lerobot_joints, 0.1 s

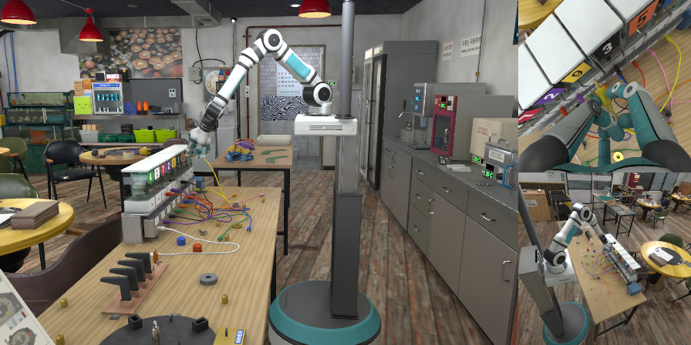R joints -30 41 103 -65 27 -90, 651 230 1111, 53 -16 -83, -85 -1 -53, 39, tips 0 28 100, 13 -1 144, 16 22 108, -16 22 108, -13 -1 144. Torso joints 919. Base. Camera 106 2040 1418, 12 -97 -21, -99 -12 -1
{"j1.pos": -30.5, "j2.pos": 41.1, "j3.pos": 102.9, "j4.pos": -65.3, "j5.pos": 26.7, "j6.pos": -89.7, "grip.pos": 25, "thumb_x.pos": 0.0, "thumb_y.pos": 28.0, "thumb_z.pos": 100.1, "index_x.pos": 13.3, "index_y.pos": -1.2, "index_z.pos": 143.8, "middle_x.pos": 15.7, "middle_y.pos": 22.0, "middle_z.pos": 108.2, "ring_x.pos": -16.2, "ring_y.pos": 21.7, "ring_z.pos": 108.0, "little_x.pos": -13.2, "little_y.pos": -1.4, "little_z.pos": 144.0, "t1.pos": 918.8, "forward.pos": 0.0, "left.pos": 0.0, "turn_left.pos": 0.0}

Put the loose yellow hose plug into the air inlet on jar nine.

{"j1.pos": -31.4, "j2.pos": 47.9, "j3.pos": 100.5, "j4.pos": -73.6, "j5.pos": 25.2, "j6.pos": -80.6, "grip.pos": 24, "thumb_x.pos": 0.0, "thumb_y.pos": 27.9, "thumb_z.pos": 99.4, "index_x.pos": -3.2, "index_y.pos": 0.6, "index_z.pos": 133.6, "middle_x.pos": 15.3, "middle_y.pos": 22.0, "middle_z.pos": 108.9, "ring_x.pos": -16.1, "ring_y.pos": 22.1, "ring_z.pos": 108.3, "little_x.pos": 3.2, "little_y.pos": 0.6, "little_z.pos": 134.5, "t1.pos": 918.8, "forward.pos": 0.0, "left.pos": 0.0, "turn_left.pos": 0.0}
